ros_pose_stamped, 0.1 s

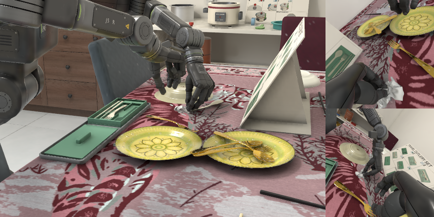R 455 -169 878, 13 16 -98, 60 77 21, 24, tips 15 27 125, 24 66 126, 6 66 125, -10 41 66, -22 39 60. L 526 -5 765, -23 -4 -97, -56 82 10, 0, tips 18 -39 126, 25 -51 126, 6 -43 123, -10 -42 59, -21 -40 54. Base. Camera 479 -1302 1197, -3 95 -32, 100 3 -1
right_pose: {position: {x: 0.4548, y: -0.1693, z: 0.8782}, orientation: {x: 0.323, y: 0.941, z: 0.099, w: 0.034}}
right_gripper: {position: 0.0235}
right_thumb: {thumb_x: 0.0153, thumb_y: 0.0275, thumb_z: 0.1249}
right_index: {index_x: 0.0242, index_y: 0.0659, index_z: 0.1257}
right_middle: {middle_x: 0.0060, middle_y: 0.0661, middle_z: 0.1255}
right_ring: {ring_x: -0.0096, ring_y: 0.0406, ring_z: 0.0661}
right_little: {little_x: -0.0215, little_y: 0.0392, little_z: 0.0599}
left_pose: {position: {x: 0.5255, y: -0.0051, z: 0.7653}, orientation: {x: 0.300, y: -0.947, z: -0.016, w: 0.116}}
left_gripper: {position: 0.0000}
left_thumb: {thumb_x: 0.0182, thumb_y: -0.0394, thumb_z: 0.1255}
left_index: {index_x: 0.0248, index_y: -0.0509, index_z: 0.1259}
left_middle: {middle_x: 0.0056, middle_y: -0.0428, middle_z: 0.1231}
left_ring: {ring_x: -0.0098, ring_y: -0.0417, ring_z: 0.0593}
left_little: {little_x: -0.0212, little_y: -0.0403, little_z: 0.0538}
base: {forward: 0.0000, left: 0.0000, turn_left: 0.000}

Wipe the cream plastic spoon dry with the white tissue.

right_pose: {position: {x: 0.4551, y: -0.1694, z: 0.8782}, orientation: {x: 0.323, y: 0.941, z: 0.098, w: 0.034}}
right_gripper: {position: 0.0234}
right_thumb: {thumb_x: 0.0154, thumb_y: 0.0275, thumb_z: 0.1249}
right_middle: {middle_x: 0.0068, middle_y: 0.0662, middle_z: 0.1254}
right_ring: {ring_x: -0.0097, ring_y: 0.0409, ring_z: 0.0662}
right_little: {little_x: -0.0213, little_y: 0.0392, little_z: 0.0602}
left_pose: {position: {x: 0.5364, y: 0.0042, z: 0.7632}, orientation: {x: 0.300, y: -0.947, z: -0.016, w: 0.117}}
left_thumb: {thumb_x: 0.0162, thumb_y: -0.0553, thumb_z: 0.1195}
left_index: {index_x: 0.0219, index_y: -0.0429, index_z: 0.1235}
left_middle: {middle_x: 0.0056, middle_y: -0.0408, middle_z: 0.1221}
left_ring: {ring_x: -0.0098, ring_y: -0.0417, ring_z: 0.0594}
left_little: {little_x: -0.0213, little_y: -0.0406, little_z: 0.0533}
base: {forward: 0.0000, left: -0.0001, turn_left: 0.000}
